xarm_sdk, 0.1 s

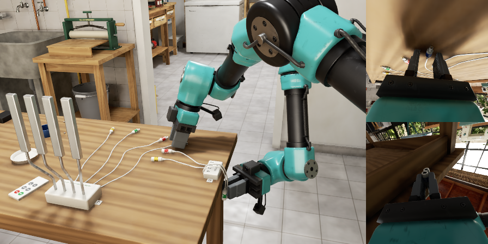R 545 -67 781, 45 90 -1, -90 45 0, 12. L 729 -115 859, 23 22 -95, -67 75 1, 32. Camera 262 595 1300, 48 -77 -41, -86 -52 -4
right.set_servo_cartesian([545.0, -66.9, 781.4, 158.8, 89.3, -137.7])
right.set_gripper_position(107)
left.set_servo_cartesian([729.0, -114.6, 859.2, 179.2, 18.7, -138.5])
left.set_gripper_position(292)

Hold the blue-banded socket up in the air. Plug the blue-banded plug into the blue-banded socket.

right.set_servo_cartesian([545.1, -67.0, 781.5, 160.9, 89.3, -135.6])
right.set_gripper_position(2)
left.set_servo_cartesian([729.0, -114.7, 859.2, 179.3, 18.7, -138.5])
left.set_gripper_position(3)
